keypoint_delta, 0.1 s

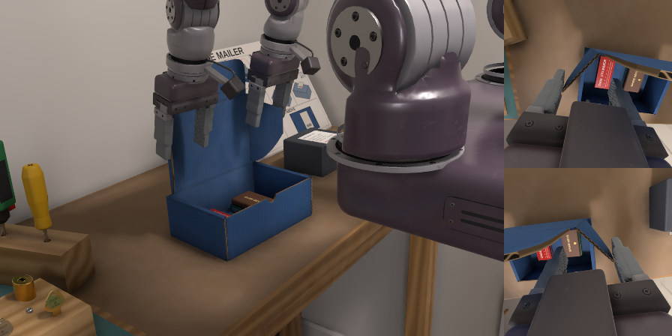R 14 263 1009, -20 97 16, 64 1 77, 70. L -129 265 850, -18 97 18, 71 0 71, 69. Base. Camera 1300, -2 35 94, 100 5 0

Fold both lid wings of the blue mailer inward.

R503480504502501494494501500 L496481497509500503496500503 B500500500
